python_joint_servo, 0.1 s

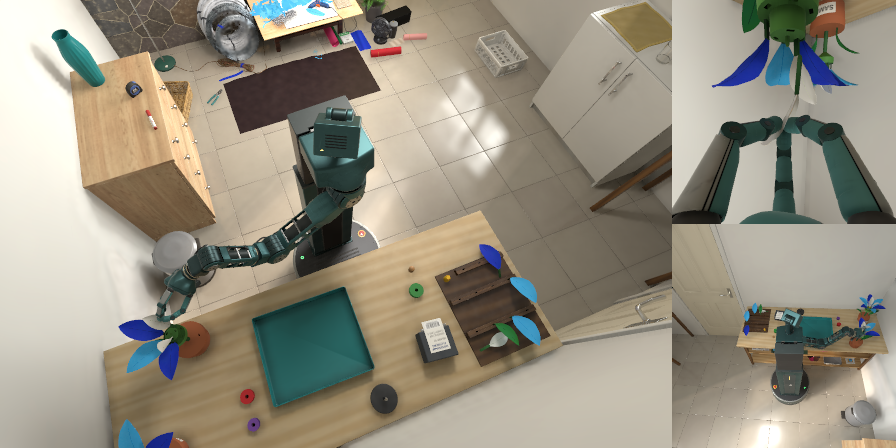R joints 82 56 86 -7 -82 -70, 235 -692 335, 62 -75 -23, 74 45 50, 2, tips 0 -11 152, 7 4 150, -7 4 151. Torso joints 556. Base. Camera 625 -257 1478, -37 15 -92, 39 92 -1
arm.servo_j([1.436, 0.976, 1.505, -0.122, -1.432, -1.215])
arm.gripper.move(0.002)
arm.move_thumb(0.000, -0.011, 0.152)
arm.move_index(0.007, 0.004, 0.150)
arm.move_middle(-0.007, 0.004, 0.151)
torso.move(0.556)
base.move(0.000, 0.000, 0.000)

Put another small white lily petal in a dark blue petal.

arm.servo_j([1.430, 1.003, 1.361, -0.167, -1.266, -1.203])
arm.gripper.move(0.000)
arm.move_thumb(0.000, -0.002, 0.147)
arm.move_index(0.004, -0.001, 0.148)
arm.move_middle(-0.003, -0.003, 0.147)
